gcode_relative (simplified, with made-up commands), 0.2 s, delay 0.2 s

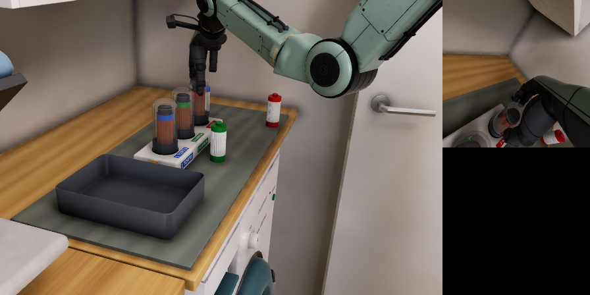R 741 -128 153, 1 1 -100, 75 -67 0, 63, tips 19 15 149, 31 97 150, 9 97 150, -13 48 80. Camera -35 692 474, 59 -70 -41, -75 -66 4

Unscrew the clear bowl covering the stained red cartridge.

G91 G1 X0.2 Y0.1 Z0.0 A0.2 B-0.1 C-16.8 S62.6
